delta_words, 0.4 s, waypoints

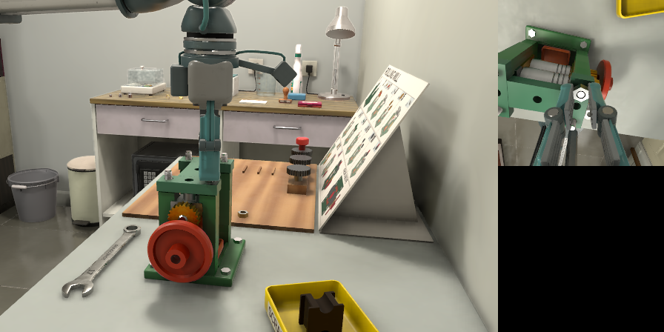R -47 169 578, 0 100 0, 11 0 -99, 16. Base. Camera 336, 1 28 96, 100 -3 0

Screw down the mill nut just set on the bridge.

R right 1 cw 58 close 16
